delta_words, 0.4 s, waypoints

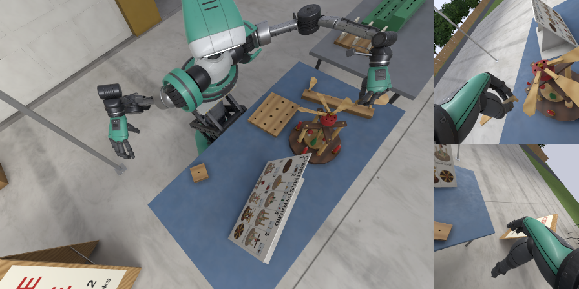R -432 670 381, 0 100 0, -5 0 -100, 96, tips 15 -12 123, 21 106 124, 4 106 125, -13 107 122, -28 104 102. L 502 706 533, 3 100 -4, 6 4 100, 5, tips 15 -34 124, 24 -55 125, 6 -55 125, -10 -42 56, -22 -41 51. Base. Camera 1744, -12 88 46, 99 13 0

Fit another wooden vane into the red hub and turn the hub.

R right 0t500500500i500500500r500500500 L left 78 up 9 near 46 tipnear 1 cw 17 tipright 1 close 5t501487495i498507498m500507497r500500500l500500500 B500500500
